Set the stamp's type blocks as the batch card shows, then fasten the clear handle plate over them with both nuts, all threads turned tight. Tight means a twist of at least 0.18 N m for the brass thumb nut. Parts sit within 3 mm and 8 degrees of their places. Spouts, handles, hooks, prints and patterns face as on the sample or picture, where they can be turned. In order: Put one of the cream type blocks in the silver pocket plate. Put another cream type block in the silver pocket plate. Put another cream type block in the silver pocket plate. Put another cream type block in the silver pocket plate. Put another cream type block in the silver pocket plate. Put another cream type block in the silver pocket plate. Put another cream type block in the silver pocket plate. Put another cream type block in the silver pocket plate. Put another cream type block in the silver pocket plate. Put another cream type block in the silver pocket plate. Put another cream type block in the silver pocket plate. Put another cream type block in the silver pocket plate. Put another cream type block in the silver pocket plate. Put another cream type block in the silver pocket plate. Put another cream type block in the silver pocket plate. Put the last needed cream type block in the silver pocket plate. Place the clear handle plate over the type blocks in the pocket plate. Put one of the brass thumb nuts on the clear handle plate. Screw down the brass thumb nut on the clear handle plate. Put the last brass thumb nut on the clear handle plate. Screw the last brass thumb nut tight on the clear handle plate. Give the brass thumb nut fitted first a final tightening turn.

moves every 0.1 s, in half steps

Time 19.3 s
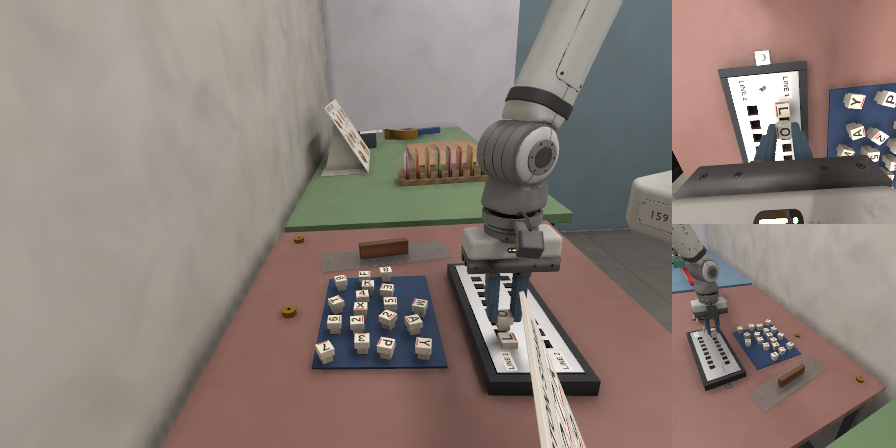C521 R551583367500600500400500510021e599448386

hold
hold
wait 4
R500504502
R498512501500498500500
R498516500
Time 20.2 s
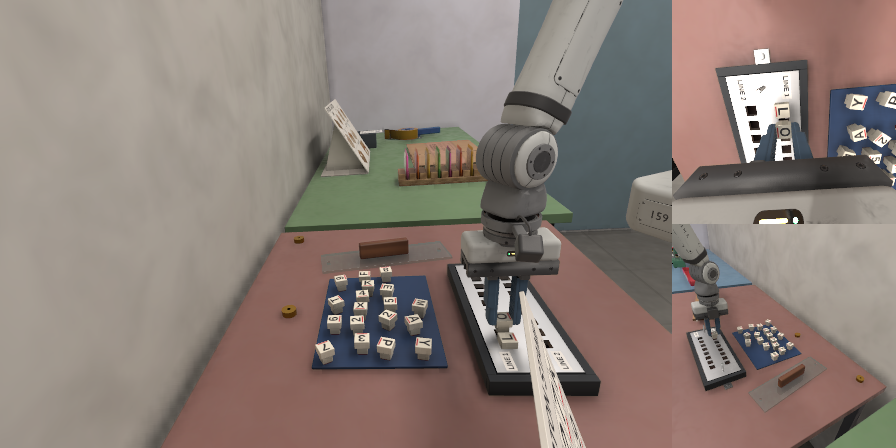C521 R551584367500600500400500509021e598449385

R500516500
R502516500
R500516500
R500510500
hold
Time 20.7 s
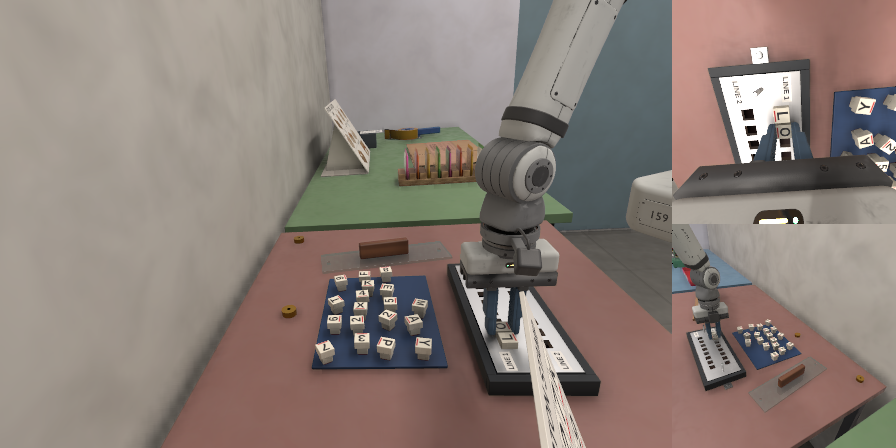C521 R551588367500600500400500509021e596451385

hold
R500500500500500500510
R500500500500500500508
hold
hold
hold
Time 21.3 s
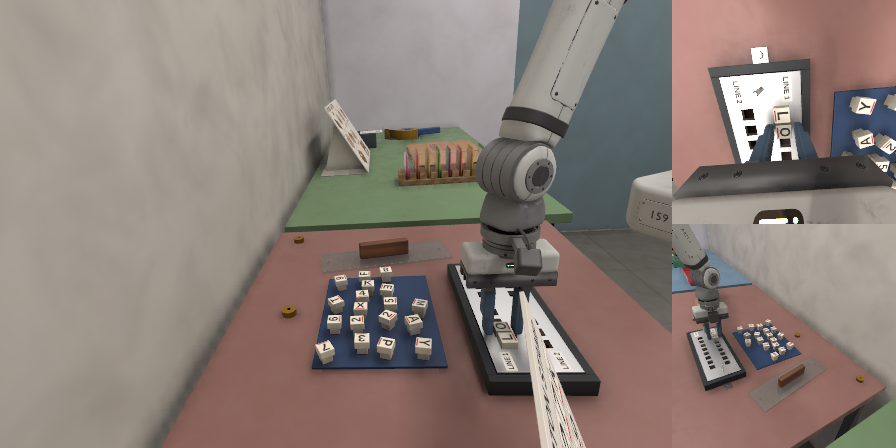C521 R551589367500600500400500509029e596451385

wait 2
R500496500
R500486500
R500474502
R487464509
R466458523500498500500
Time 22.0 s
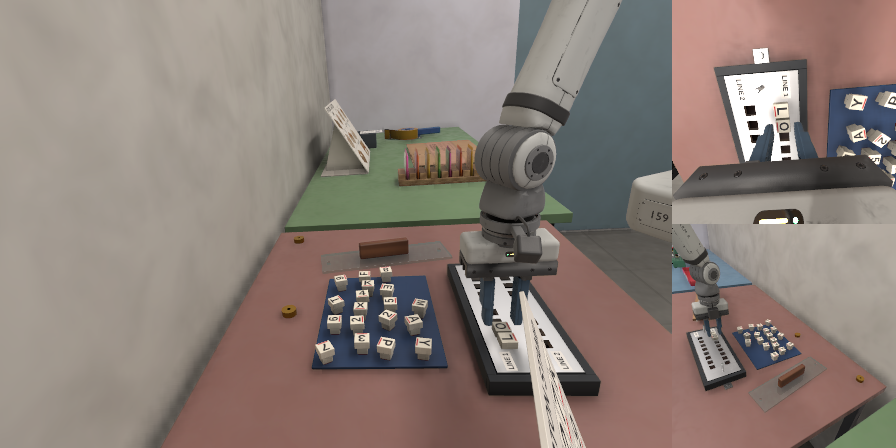C521 R550584367500600500400500509029e598449386

R439464539500496500500
R418478552500494500500
R407492562500494500500
R402500565500494500500
R400500567500494500500
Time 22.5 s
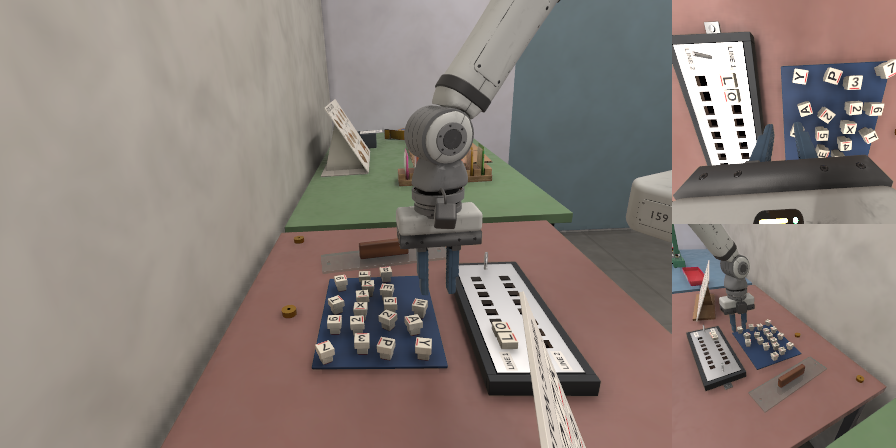C521 R529578381500600500400500504029e591453395

R400502565500494500500
R407506560500496502500
R417510554500496502500
R439516541
R463526526502498500500
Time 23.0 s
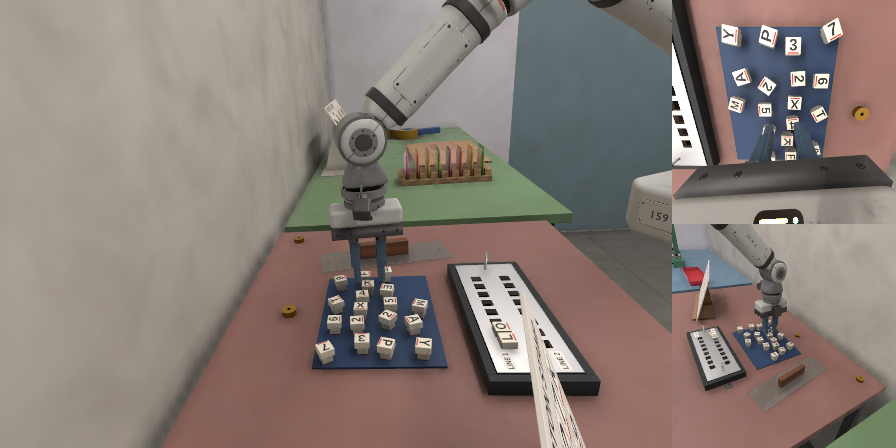C521 R506581396501600499400501500029e580467404

R483524512
R493514502
R498506500
hold
R502500500
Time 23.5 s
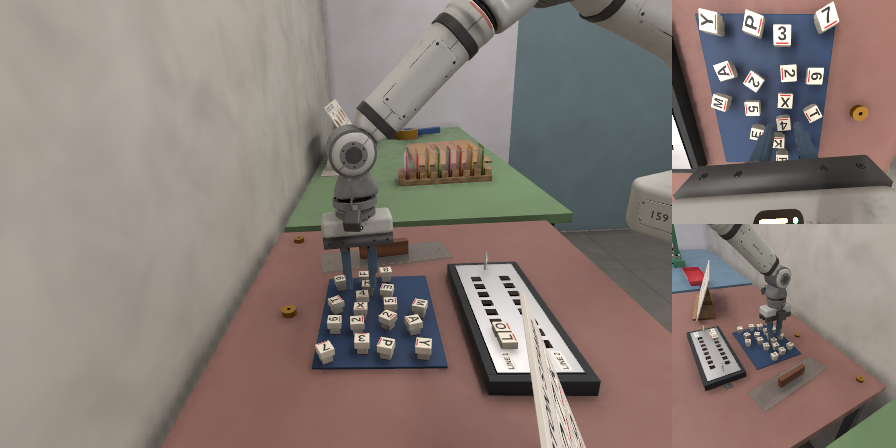C521 R503584398500600500400500499029e577471404

hold
hold
hold
R500510498500498500500
R502522499
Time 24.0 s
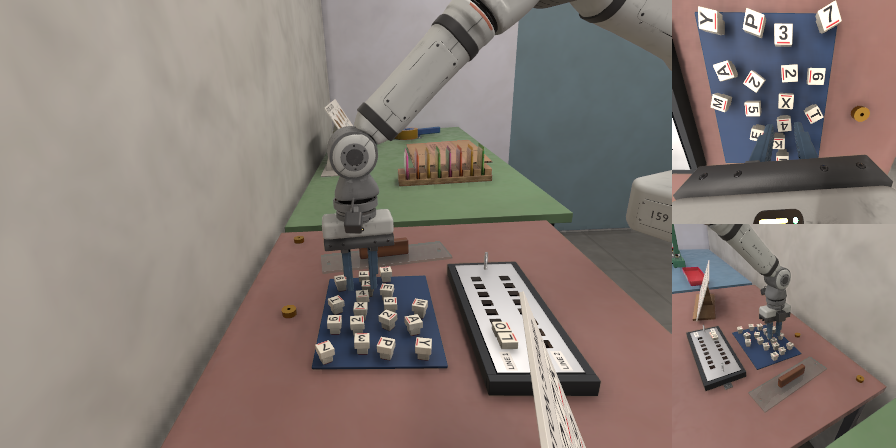C521 R503586398500600500400500498029e577472404

R502528500
R500524500
R500512500
hold
hold
R500500500500500502472
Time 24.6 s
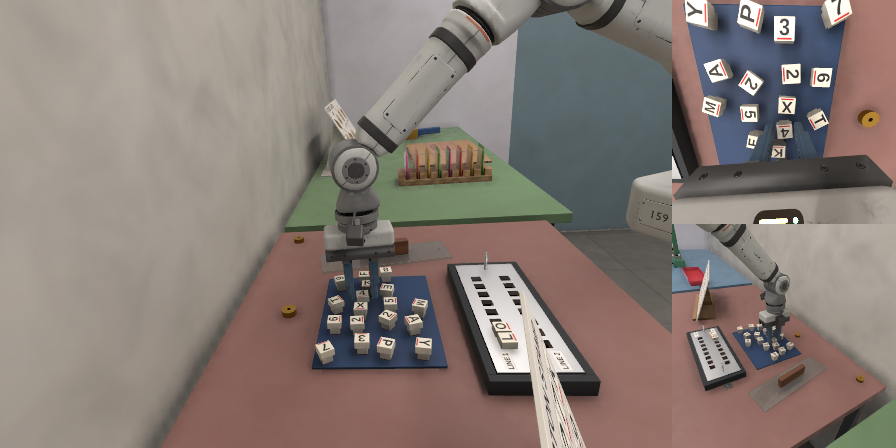C521 R503590398500600500400500498029e576474404

hold
hold
hold
hold
hold
R500496500
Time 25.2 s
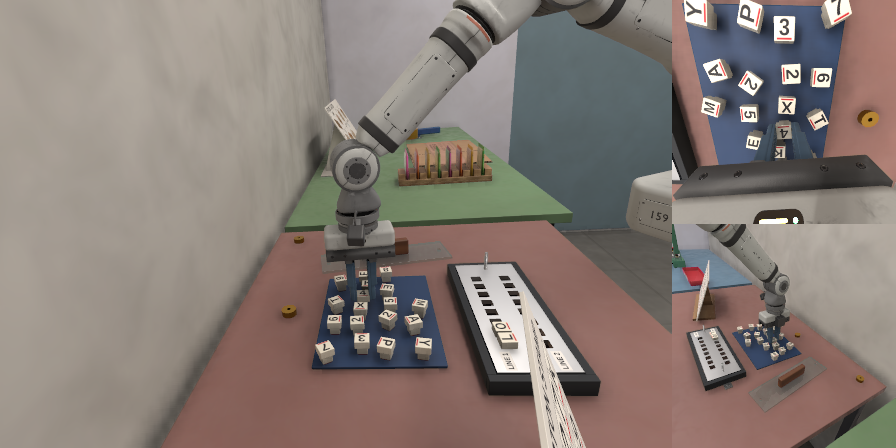C521 R503590398500600500400500498021e576474404

R500492500
R500480500
R502468500500498500500
R513454497500490500500
R527448490500478498500
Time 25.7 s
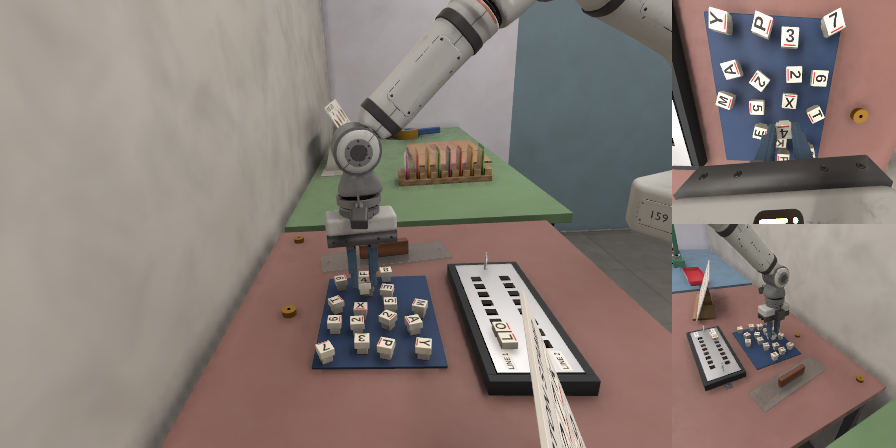C521 R505582397499600500400499493021e578469404

R550456481500458498500
R570472474500440498500
R586486467500426500500
R595494465500420500500
R599498464500416498500
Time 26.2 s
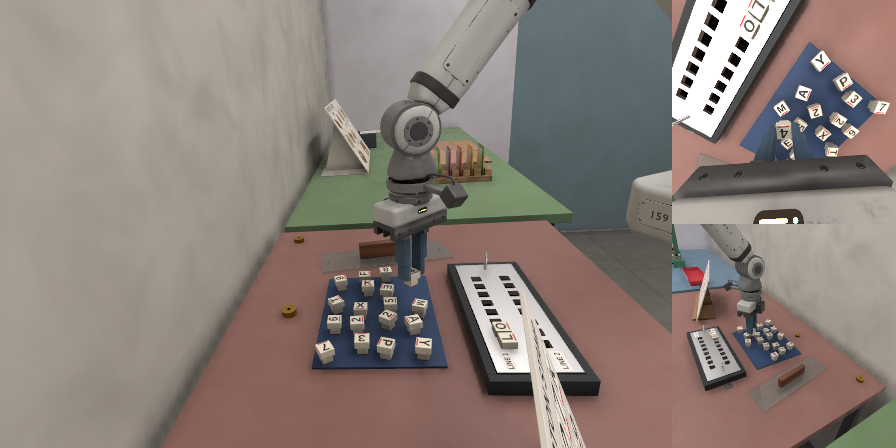C521 R526577389499600500423500436021e590454400

R599498464500416498500
R595500465500420498500
R588504468499426498500
R574512473499436498500
R559518477500450500500
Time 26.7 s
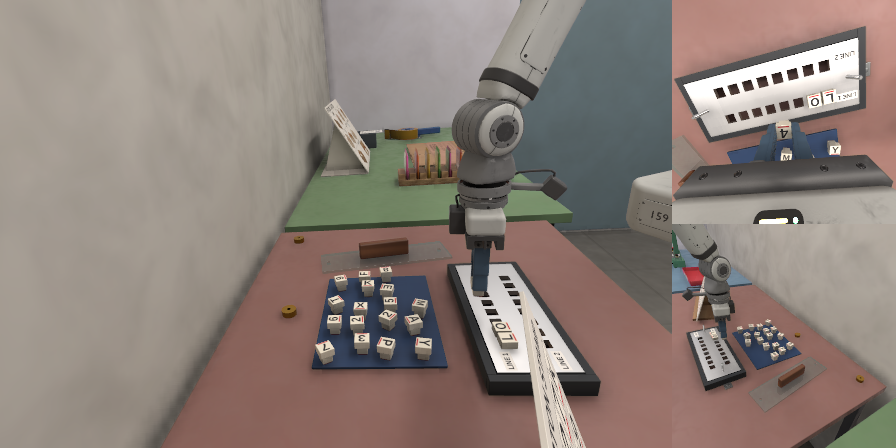C521 R549579381500600500480500402021e600445395

R536524486500468500500
R516526494500484500500
R504520499
R500510500
R500502500
